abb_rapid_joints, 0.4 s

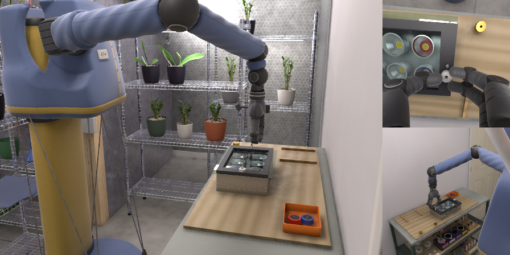R joints 100 24 -113 92 -71 8 70, 818 -98 119, 0 0 -100, 6 100 0, 10, tips 0 -19 158, 15 14 160, -15 14 160. Torso joints 757. Base. Camera 871 -1509 551, -21 94 -26, 98 22 -1
MoveAbsJ [99.8,24.4,-113.4,91.9,-70.6,7.8,70.3], vmax, fine, tool0;
g_MoveTo 10.5;
Set_thumb [0.0,-18.8,158.4];
Set_index [15.2,14.3,160.2];
Set_middle [-15.2,14.1,160.1];
Set_torso [756.9];
Set_base [0.0,0.0,0.0];

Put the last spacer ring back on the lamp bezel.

MoveAbsJ [99.4,25.0,-113.1,94.1,-70.6,6.8,71.8], vmax, fine, tool0;
g_MoveTo 0.0;
Set_thumb [0.0,-14.8,156.4];
Set_index [15.2,10.2,158.1];
Set_middle [-15.2,10.2,158.0];
